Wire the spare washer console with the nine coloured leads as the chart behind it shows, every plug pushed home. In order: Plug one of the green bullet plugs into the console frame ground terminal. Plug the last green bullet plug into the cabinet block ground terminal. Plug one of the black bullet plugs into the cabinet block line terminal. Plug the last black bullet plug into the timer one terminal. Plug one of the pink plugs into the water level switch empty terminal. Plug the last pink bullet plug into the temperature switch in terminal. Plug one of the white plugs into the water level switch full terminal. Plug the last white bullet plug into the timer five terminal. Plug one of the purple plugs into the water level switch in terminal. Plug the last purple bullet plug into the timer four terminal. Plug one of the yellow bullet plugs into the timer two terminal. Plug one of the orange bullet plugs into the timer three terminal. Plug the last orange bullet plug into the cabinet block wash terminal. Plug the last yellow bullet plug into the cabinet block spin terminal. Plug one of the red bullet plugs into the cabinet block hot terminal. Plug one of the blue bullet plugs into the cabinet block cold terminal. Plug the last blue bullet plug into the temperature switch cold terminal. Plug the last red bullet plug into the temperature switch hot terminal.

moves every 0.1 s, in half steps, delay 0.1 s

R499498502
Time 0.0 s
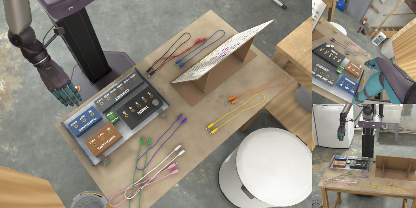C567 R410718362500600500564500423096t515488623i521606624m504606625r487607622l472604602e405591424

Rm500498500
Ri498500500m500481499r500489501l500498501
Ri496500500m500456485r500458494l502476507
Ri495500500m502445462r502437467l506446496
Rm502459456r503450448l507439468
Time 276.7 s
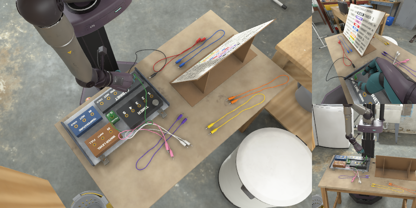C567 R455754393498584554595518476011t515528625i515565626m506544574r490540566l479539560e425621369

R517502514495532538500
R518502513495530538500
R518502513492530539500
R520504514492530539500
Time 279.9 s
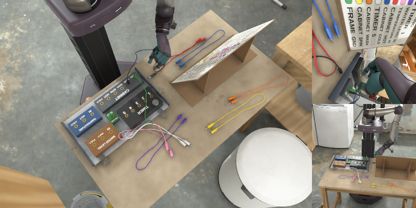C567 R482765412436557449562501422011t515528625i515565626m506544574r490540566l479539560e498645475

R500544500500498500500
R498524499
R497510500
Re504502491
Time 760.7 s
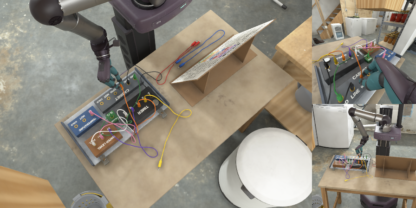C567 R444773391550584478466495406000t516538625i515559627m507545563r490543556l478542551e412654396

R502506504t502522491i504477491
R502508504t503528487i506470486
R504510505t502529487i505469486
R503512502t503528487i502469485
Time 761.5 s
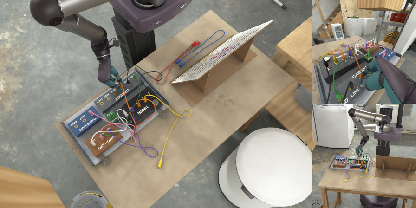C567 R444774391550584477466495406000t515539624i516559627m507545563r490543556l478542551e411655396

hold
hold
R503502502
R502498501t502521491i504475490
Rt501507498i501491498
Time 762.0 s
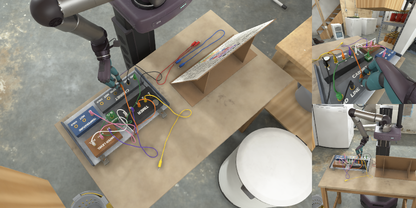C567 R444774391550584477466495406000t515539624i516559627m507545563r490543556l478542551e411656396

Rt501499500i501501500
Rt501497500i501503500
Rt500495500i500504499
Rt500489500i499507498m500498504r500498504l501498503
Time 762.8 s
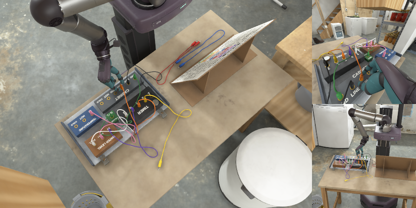C567 R444774392550584478466495406012t515529624i515567625m507544568r490541561l478541555e411655396

Rm500498504r500500502
Rm500500505r500500502l501499503
Rm500500502
Rm500501501r500499501
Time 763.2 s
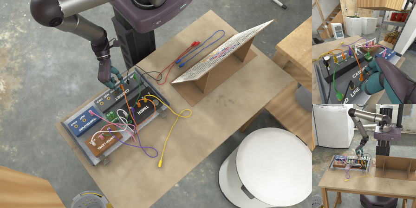C567 R444774392550584478466495406011t515528624i515565625m507543573r490541565l479539559e411655396

Rm500501501r500499501l500500501
R499492502
R493478503
R485462494500498503500
R475452473501496506500
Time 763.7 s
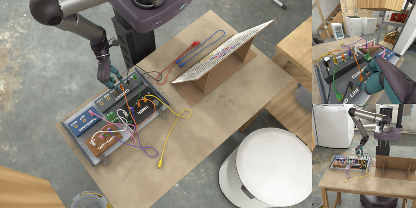C567 R444772392550584478466495406011t515528624i515565625m507544574r490540566l479539560e411654396

R468454441501488513500
R468466407501480520500
R472474387499472529500
R476476381497468532500
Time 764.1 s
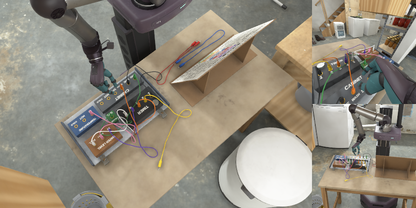C567 R438766381545588482474493404011t515528624i515565625m507544574r490540566l479539560e418642392

R483464395496466534500
R492444421496464534500
R512432445495464535500
R539434459493464534500
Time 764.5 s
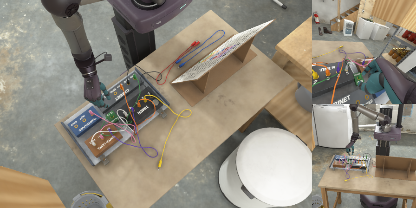C567 R435759365530595488496489401011t515528624i515565625m507544574r490540566l479539560e431632385

R566450466493464534500e575436494
R580468466491464533500e572456487
R586482465491462533500
R587492466491462530500
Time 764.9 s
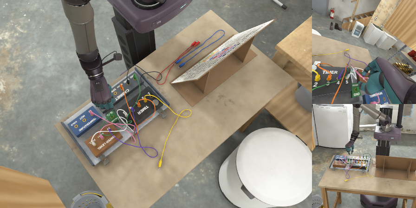C567 R444752358513598488519486403011t515528624i515565625m507544574r490540566l479539560e444620384

R585498462491462530500
R584502461488462531500
R581504454488462531500
R576508451485464531500
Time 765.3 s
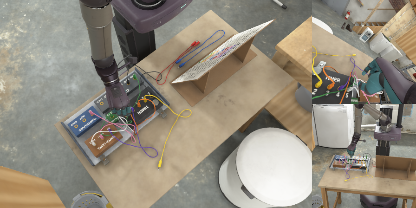C567 R458751351498599484543486411011t515528624i515565625m507544574r490540566l479539560e457618379

R573512444485464531500
R570514439485464531500
R564518433484464530500
R559522427484464530500
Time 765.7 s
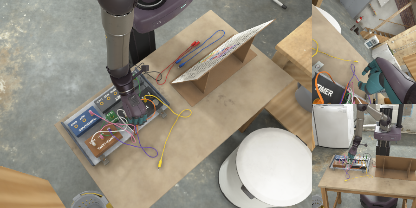C567 R470753341485595474563489423011t515528624i515565625m507544574r490540566l479539560e470619374

R556526420482464529500
R558528414479464529500
R560532408478466528500
R561536403478468528500
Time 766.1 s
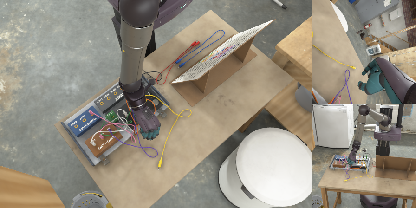C567 R479758327476588460579494439011t515528624i515565625m507544574r490540566l479539560e483625370

R557542408481474523500
R549548420485480518500
R536550442489488509500
R520550465494494505500
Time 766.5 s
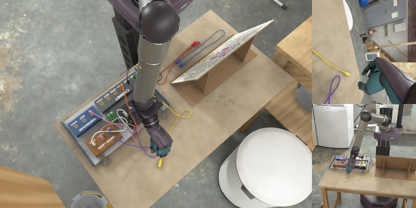C567 R488765311471580448588500452011t515528624i515565625m507544574r490540566l479539560e493636365

R510538485
R503522495
hold
hold
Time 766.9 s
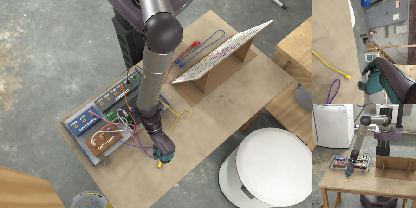C567 R490771307471579446588501453011t515528624i515565625m507544574r490540566l479539560e496643363

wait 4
R498498503
hold
R498498503
hold
hold
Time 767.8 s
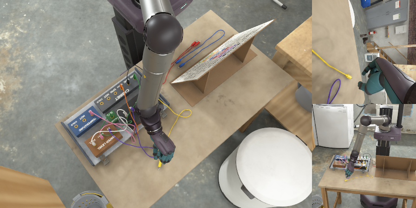C567 R490771308471579446588500453011t515528624i515565625m507544574r490540566l479539560e496644363

R498516503487496501500
R496532502475490504500
R497548505464488506500
R497550505461486507500
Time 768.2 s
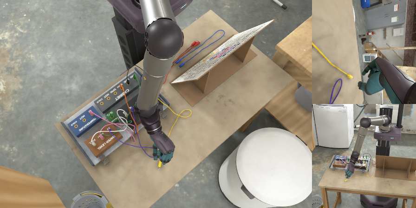C567 R490774307472574439590498456011t515528624i515565625m507544574r490540566l479539560e496648362

R497544505472490505500
R498536503
R499526502
R499520502497500500500
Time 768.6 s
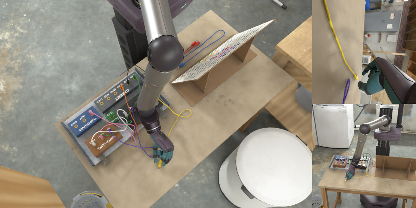C567 R489781307474563427592494462011t515528624i515565625m507544574r490540566l479539560e497662359

hold
hold
R500500503
hold
hold
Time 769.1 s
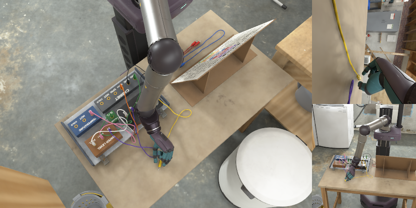C567 R489783307473563427592494462011t515528624i515565625m507544574r490540566l479539560e497665359

hold
R502498501500512500500
R504500501501522498500
R506500502501522498500
R503504502
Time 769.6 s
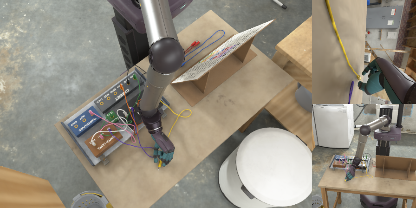C567 R490784307469563429589494455011t515528624i515565625m507544574r490540566l479539560e498665359

R499510502
R499518502
R499520502
R500516503
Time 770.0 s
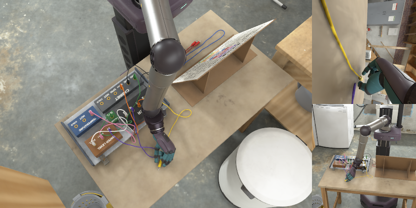C567 R490786307466563430587494452011t515528624i515565625m507544574r490540566l479539560e499666359

R499510502
hold
Rt503504500i500496500
hold
Ri501495500
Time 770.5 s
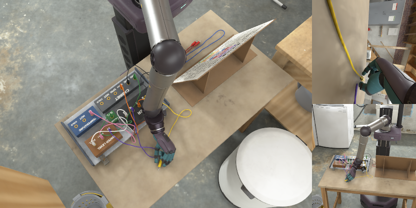C567 R490786307466563430587494452010t512529624i515565625m507544574r490540566l479539560e499667359

R497508500502500501500t503505500i501494500
Ri501494500
R496508502t503504500i501493499
Rt502504500i501492499
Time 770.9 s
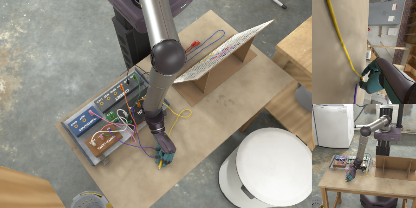C567 R490786307466563430587493452005t512533624i515562626m507544574r490540566l479539560e499667359

Rt502504500i501491499
Rt502505500
Rt502502499i501493498
Rt503506498i502489496m500500498r500500499l500500498
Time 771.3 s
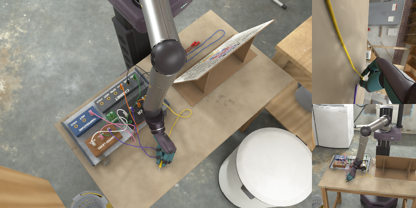C567 R490786307466562430587493452002t513535625i515560627m507544574r490540566l479539560e499667360

Rt503508497i502486495m500500497r500500497l501500497
Rm500500497
Rm500500497r500500497l501501497
Rt502507498m500500497r500500497
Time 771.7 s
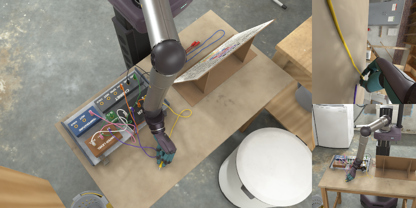C567 R490786307466562430587493452000t513537624i515560627m507544572r490540563l479539557e499667359

Rm500500497l500500498
Rm500500497r500500497l500500498
hold
R495508504m500500497r500501497l500501498
R496504502
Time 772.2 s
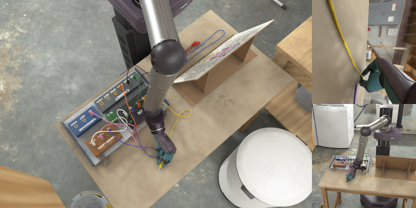C567 R490786307466562430587493452000t514537624i515560627m507544567r491540559l479540554e499667359

R498502503t501505499i502490497
R498500503t500502499i500497499m500500501r500499501
Rt500499500i500501500l500499501
Rt500497500i500503500
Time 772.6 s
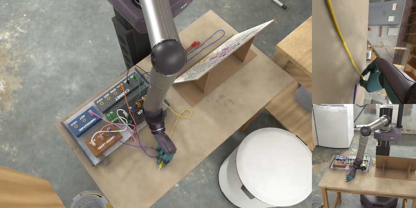C567 R490786307466563430587494452001t514537624i515560627m507544566r491540558l479540552e499667360

Rt500495500i499505500
Rt501492500i499507499m500500502r500500502l500500503
Ri499507499m499501503l500500504
Rt502495501i500504499m499501504r499501504l501499503
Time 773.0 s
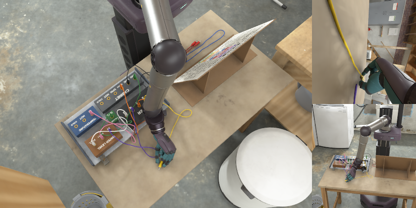C567 R490786307466563430587494452009t513531623i515566626m507544568r491540560l478539555e499667360

Rt502496501i500499499m500500502r499500504l501499503
R499500502t503496501i500497500m500500502r500500504l500500502
Rt504496501m500500502r500500502
Rr500500502l500500501
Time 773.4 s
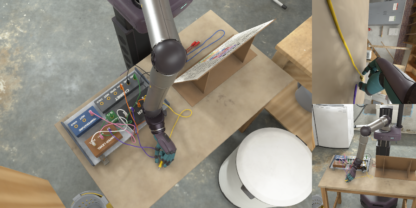C567 R490786307466563430587494452012t513529624i515566625m506545571r490540564l479539559e499667360

Ri500499500m500500502
Rt505496501
Rm500499501
R500498500497506500500t503503501i501495500m500499501
R503494500494516501500t502504501
R506492499492524504500t501505500
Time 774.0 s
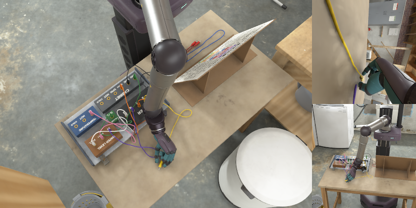C567 R490786307465563430587494451011t514528624i515564626m506544574r490540566l479539559e500666360

R508488499491528506500t501505499i500495499
R506492499491526506500t500502500i499500500
R504498501
R502506501i500502500
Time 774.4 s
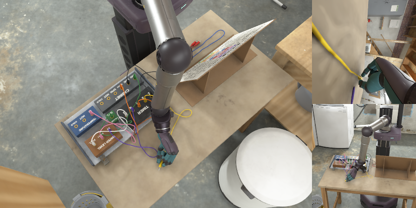C567 R491785307454559433579494440003t515533624i516558625m506544574r490540566l479539559e504666361

R499512502i500501500
R499512502t500491500i499509500e494512498
Ri499509500
Rt501491500
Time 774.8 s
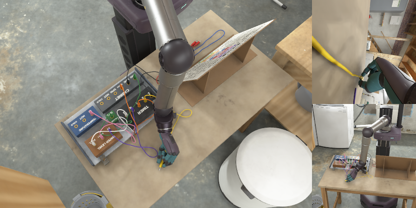C567 R491786307451557434577494437006t514532625i515562625m506544574r490540566l479539559e505668361

Rt502494500
Rt503495500
hold
R498504503t504496500
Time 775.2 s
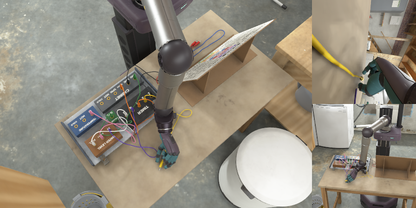C567 R491786307451557434577494437016t513525624i515569625m506544574r490540566l479539559e504669361

R499506502
R498508503t503503501i500495500
R498508503t503503501
Ri500495500
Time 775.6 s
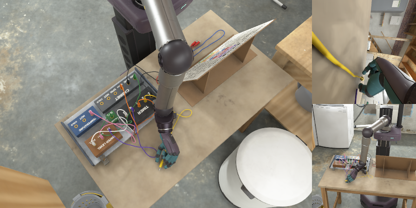C567 R491787307451557434577494437016t511525624i515568626m506544574r490540566l479539559e504669361

Rt504505500i501493500
Rt504506500
Ri501492499
Rt504506500i502490499
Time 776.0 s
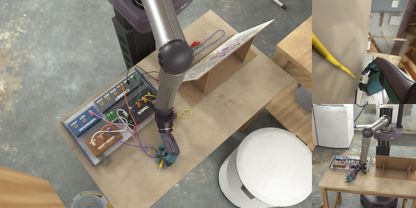C567 R492787307451557434577493437012t511528624i515566627m506544574r490540566l479539559e504669361

Ri501490499
Rt503506500i501490499
Rt503506500i502488499
Rt503506500i502488498
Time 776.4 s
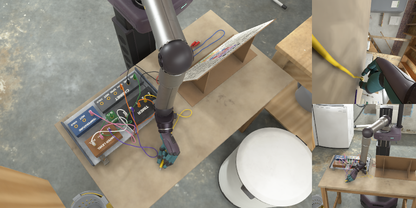C567 R492786307451557434578493437006t512532625i515563627m506544574r490540566l479539559e504669361

Rt503506500
Rt503503500
Rt503505498i502486496
Rt503509497i503482495m500500497r500500497l501501498
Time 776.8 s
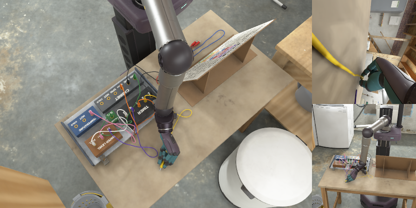C567 R492786306451557433578493437002t512535625i515561628m506544574r490540566l479539559e504669361

hold
Rm500500497r500500497l501501497
Ri503483495m500500497r500500497
Rm500500497l500500498
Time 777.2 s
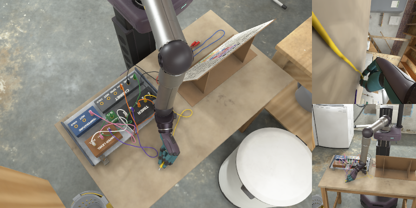C567 R492786306451557433577493437000t513537624i515559627m506544570r490540562l479540556e504669361

Rm500500497r500500497l500500498
hold
Rm500500497r500501497l500501498
Rt502510497i503481494m500500497l500501498
Rt503514495i504476491m500500497r500501498l500501498
R495504504t503515495m500501498r500501498l500501498
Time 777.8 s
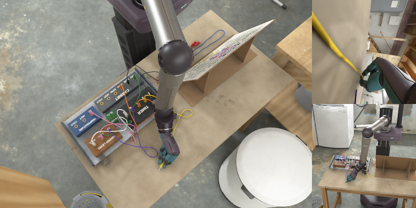C567 R492786306451557433577493437000t513537624i515559627m507544566r490541558l478541553e504669361

R497488505i504476491m500501498
R499472509t503515495r499501499
R499442504
R500412500t503512496i503483494r500502499
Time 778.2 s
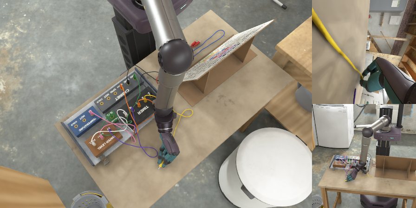C567 R491785307451557434577493437000t512536624i516557627m507545563r490542556l478542551e504667361

R498394503t502508498i502487496
R492380504m500500501r500501500e492382521
R476378513501504491500t501509497r500500501e471378524
R455388522503508482500t500510497l501500501e450384523
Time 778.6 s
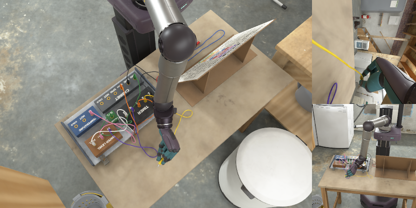C567 R491769307451557434577494437001t513534625i516556627m507545563r490543556l478542551e505651363

R432418538505514472500t500512496i502486496e427410517
R414452550508518464500t501514496i503485495e405440509
R406478561510520461500t501515495i503483494m500500499r499500499l500500499
R405488565511520456500t502517494i503481493
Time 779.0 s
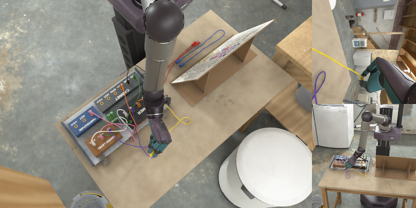C567 R482754312455565439572485432001t512535624i516556627m507545564r490543557l479542552e494634366

R412492570511520456500t502515495i502484494
R416492571513520458500t502509498i502488496
R424494574513520458500
R428494574514520459500m500500501r500500501l500500501
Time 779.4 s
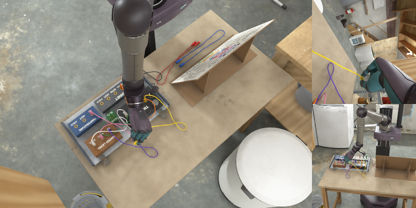C567 R467752323467579448558474423000t511535624i516556627m507545563r489543556l478542551e476630367

R434494576515520457500t502511497
R437494576515520457500
R442494579515522457500
R446494577514522459500
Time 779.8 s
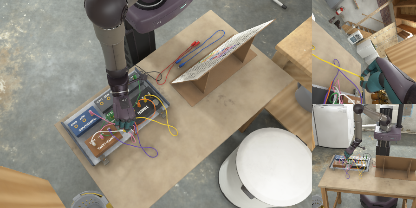C567 R456752336482589459541469415001t510534625i516556627m507545564r490543557l478542552e461627372

R452496579516522460500
R456496577516522460500
R459498576516522460500
R463496574516522460500
